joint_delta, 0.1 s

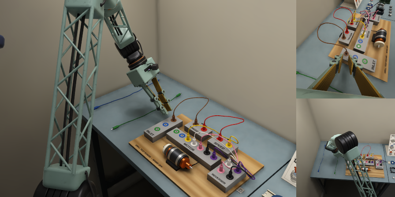R joints 51 32 111 -40 54 143, 307 -617 96, -50 -22 -84, -28 96 -8, 24. Torso joints 28. Camera -551 133 897, 67 -51 -55, -62 -78 -4

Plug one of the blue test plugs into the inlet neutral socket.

R468472490519511469500
